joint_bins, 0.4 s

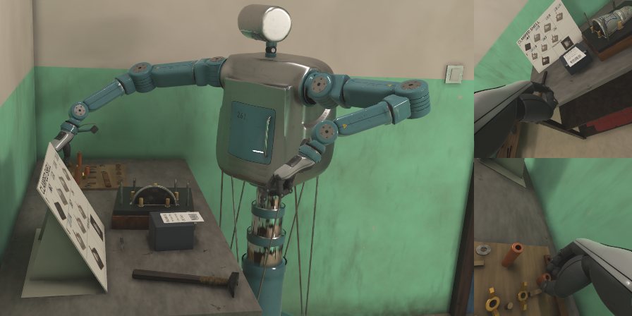R joints 79 65 -105 56 127 -29 -38, 534 -550 892, 0 0 -100, 99 15 0, 22, tips 15 28 125, 21 65 126, 5 65 125. L joints 33 97 -49 131 60 -37 33, 379 359 988, 0 0 -100, -95 30 0, 0, tips 33 -78 95, 29 -110 121, 5 -40 64. Torso joints 360. Base. Camera 1661 1331 1535, -72 -65 -26, -68 73 6

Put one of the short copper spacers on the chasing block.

119 123 134 120 134 129 120 20 128 133 128 128 122 128 128 123 128 128 128 128 128 128 128 128 0 128 128 128 128 128 128 128 128 128 128 128 128 128
